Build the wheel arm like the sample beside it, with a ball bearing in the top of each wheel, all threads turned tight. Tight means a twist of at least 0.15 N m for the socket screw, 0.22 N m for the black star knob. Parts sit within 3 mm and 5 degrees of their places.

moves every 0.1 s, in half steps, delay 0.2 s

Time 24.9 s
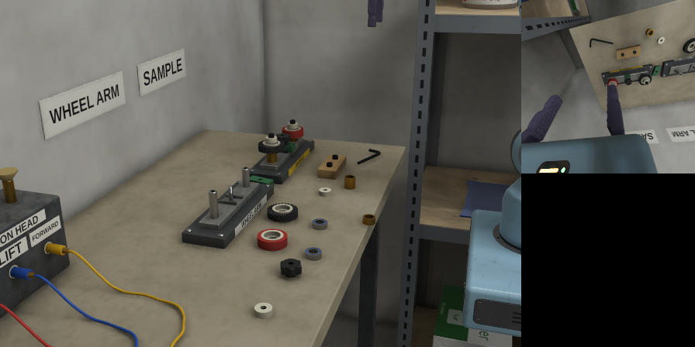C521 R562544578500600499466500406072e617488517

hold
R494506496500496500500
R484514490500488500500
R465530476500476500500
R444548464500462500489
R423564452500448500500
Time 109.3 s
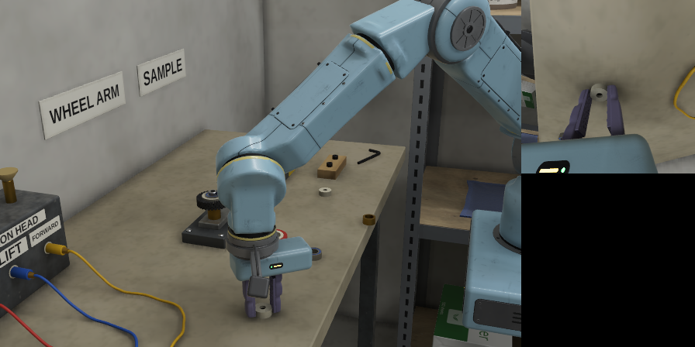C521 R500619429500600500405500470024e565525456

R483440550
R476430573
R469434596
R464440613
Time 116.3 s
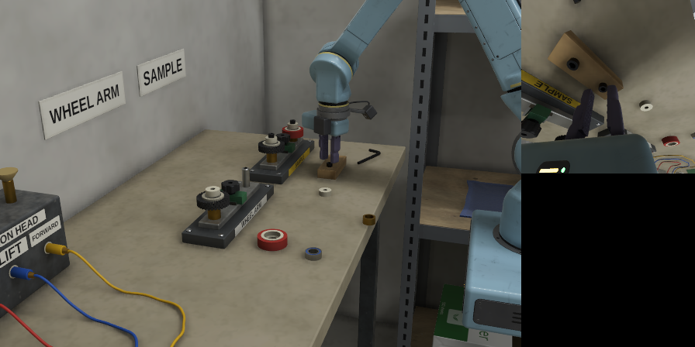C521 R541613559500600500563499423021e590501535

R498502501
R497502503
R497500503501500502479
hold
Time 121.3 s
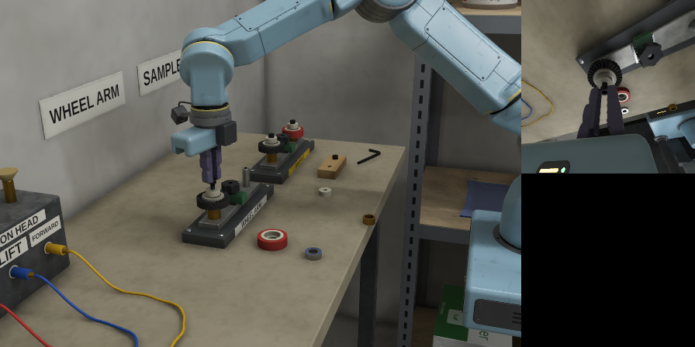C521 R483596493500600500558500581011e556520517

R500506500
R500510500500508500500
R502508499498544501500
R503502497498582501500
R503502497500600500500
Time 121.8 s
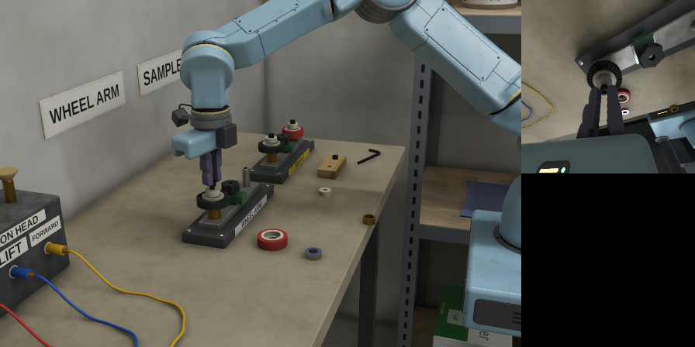C521 R483597493500600500564500577011e556520517

R502502495500604500500
R502502495500604500500e502494479
R500502496500604500500
R500502496500606500500
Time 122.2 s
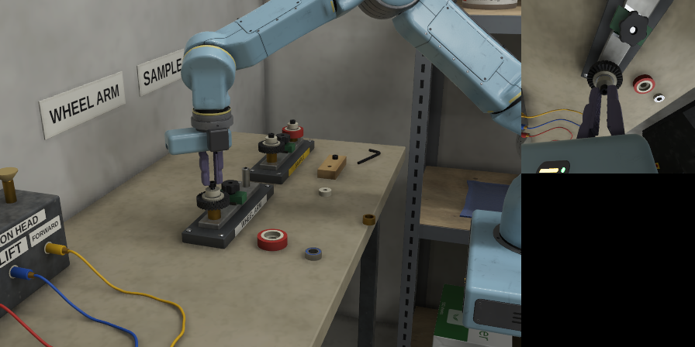C521 R483597493500600500597500523011e557518513

R499502494500608500500
R498502495500610500500
R498502495500610500500
R498502496498608501500
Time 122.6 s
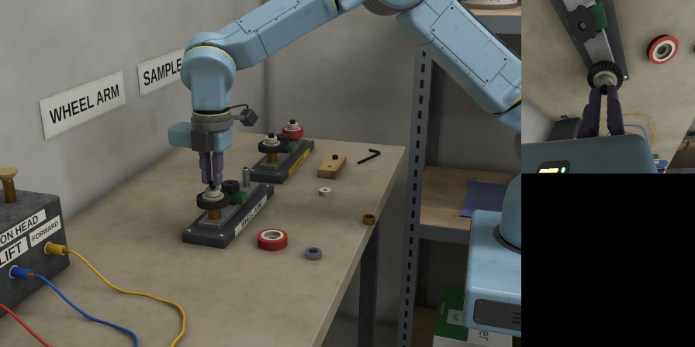C521 R483597492500600500578500437011e558516506

R497502497498610501500
R497502497499610498500
R497502499499608498500
R497502499497608499500
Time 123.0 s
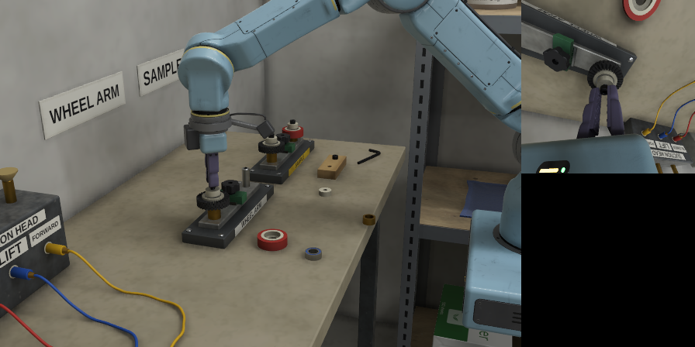C521 R482597491499600500516500401011e558516501

R496502502497612499500
R496502502499614498500
R499502503499616498500
R499502503498614501500
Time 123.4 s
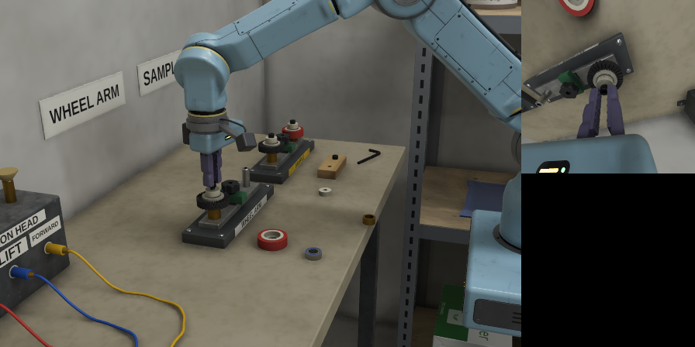C521 R481597491500600500429500429011e558517493

R500502504498612501500
R502502504499614498500
R502502504499614498500
R503502503498614501500
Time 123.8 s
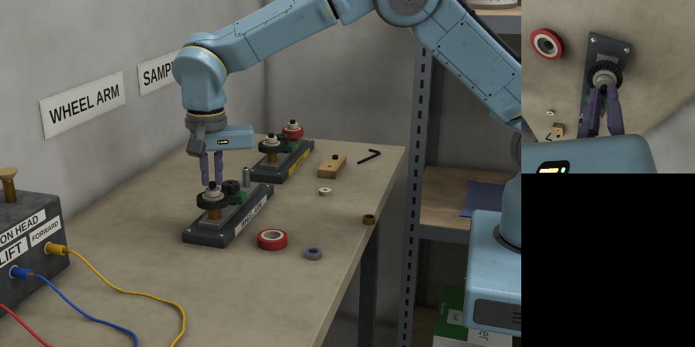C521 R481597492500600500400500509011e557519486

R503502503498616501500
R503502503498606501500
R503502501500564500500
R502502499500522500510
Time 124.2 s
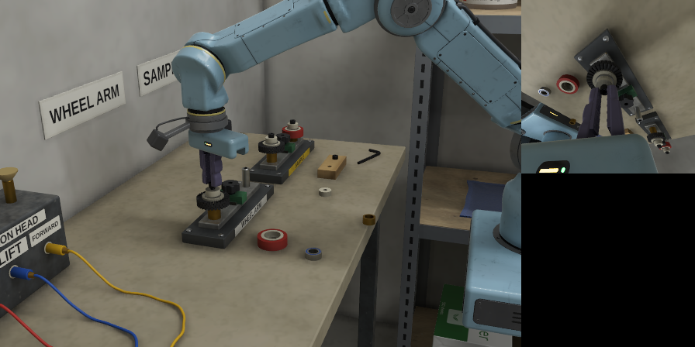C521 R481597493500600500435500576011e558520480

hold
hold
hold
R499500498499492498500
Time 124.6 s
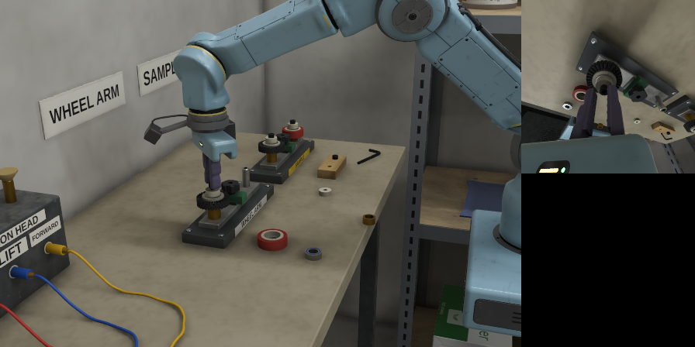C521 R481597494500600500459500591021e558521477

R496500500499450498500
R491500500500406500500
R492498497500388500500
R496498495500386500500
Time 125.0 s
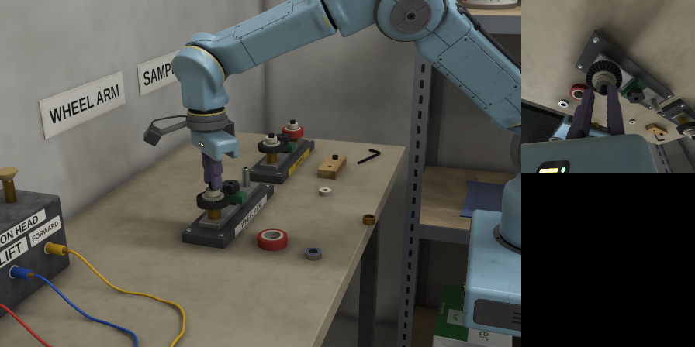C521 R481597493500600500437500578021e557520481

R497500493500384500500
R498500492500386500500
R500500491500388500500
R505500491501386502500
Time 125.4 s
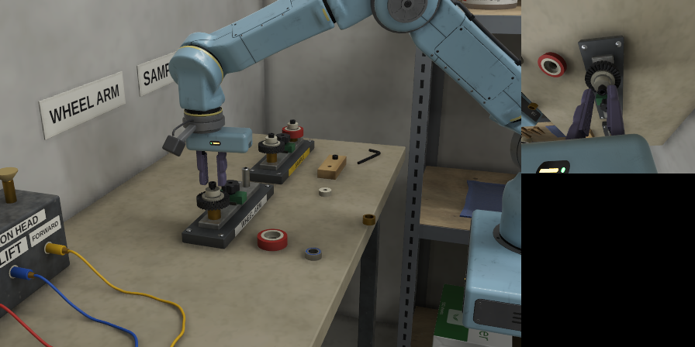C521 R480597492500600500401500513021e557519487

R505500491503386501500
R507500492502384499500
R509500496502386499500
R510500498500386500500
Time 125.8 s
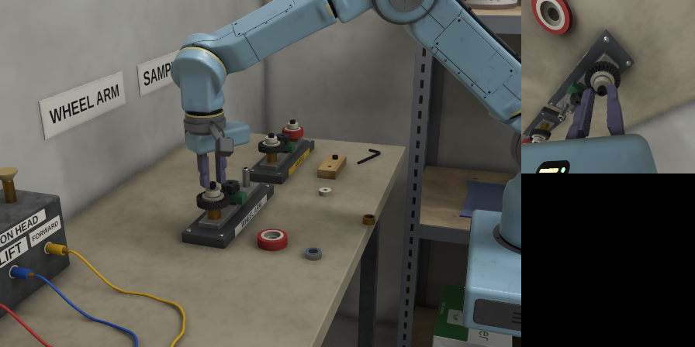C521 R480597490500600500434500425021e557517494

R508500498500388500500
R507502501500390500500
R510500502500392500500
R509498505502392499500
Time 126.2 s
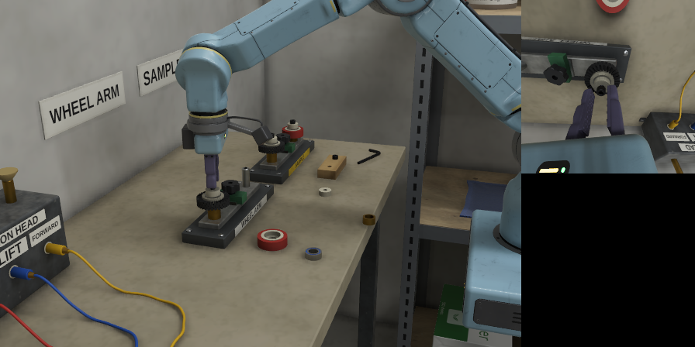C521 R482597490500600500514500401021e558516501

R505500506502392499500
R505502506500390500500
R504500509500394500500
R502500510500394500500
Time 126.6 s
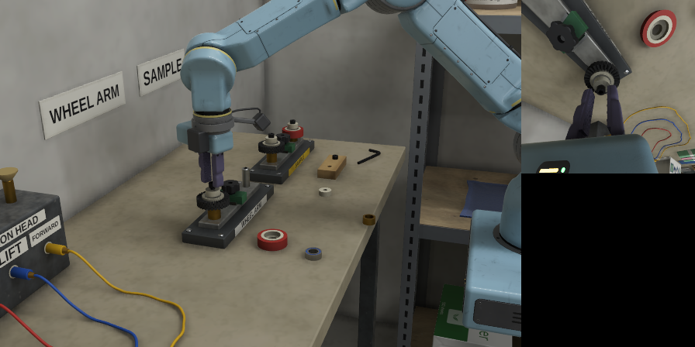C521 R484597491500600500582500443021e558516508

R500500509500394500500
R500500509500394500500
R497500508500396500500
R492500506500398500500
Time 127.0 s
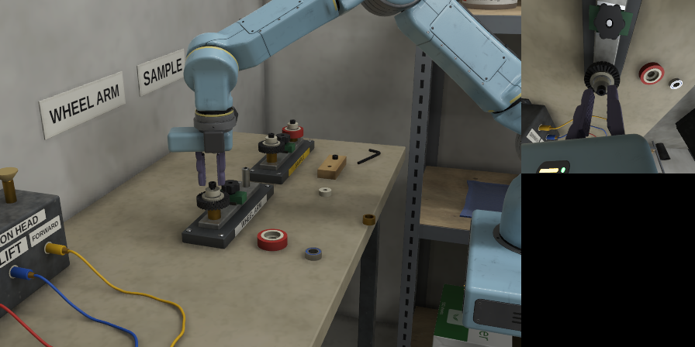C521 R484597493500600500598500521021e558518514

R490500502500408500500
R495500498500444500500
R497500499500480500480
hold
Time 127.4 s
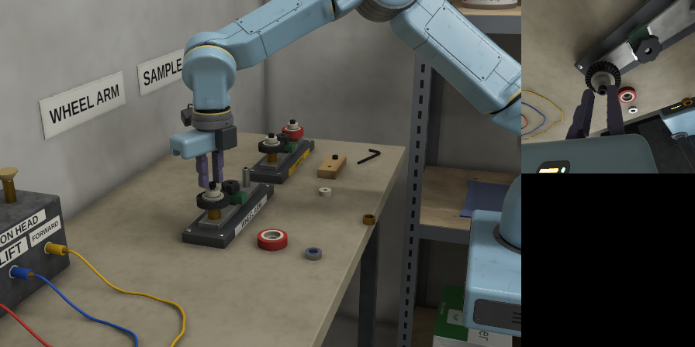C521 R483597494500600500565500576021e556520518

hold
hold
hold
hold
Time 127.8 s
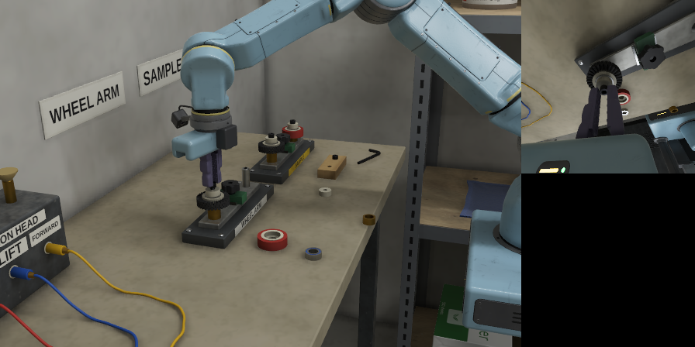C521 R483597493500600500558500582011e556520518

hold
hold
R504500498500544500500
R505500496500588500500
R505500496500604500500
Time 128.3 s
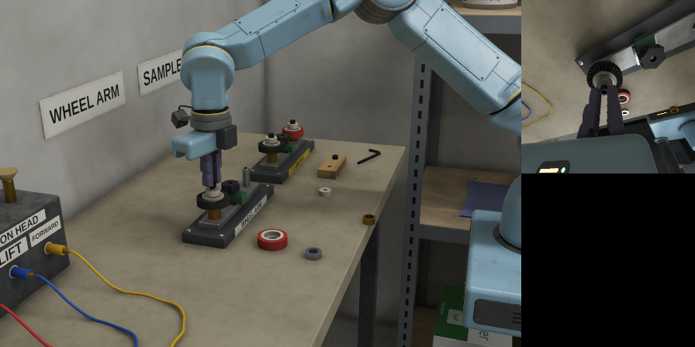C521 R483597493500600500561500579011e556520517

R504500494500606500500
R502500495500608500500
R502500495500606500500
R501500493500604500500
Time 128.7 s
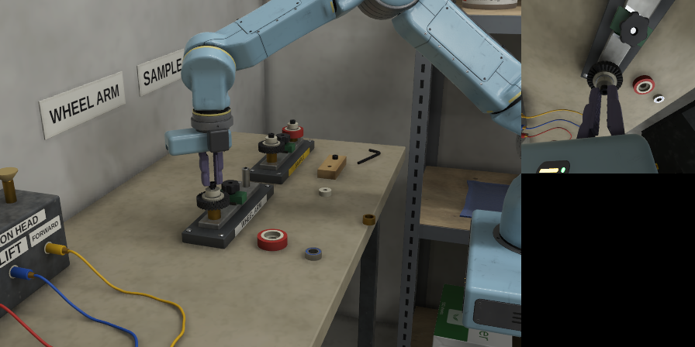C521 R483597493500600500599500513011e557518512

R499500494498608501500
R499500494498610501500
R498500495500608500500
R498500495499610498500
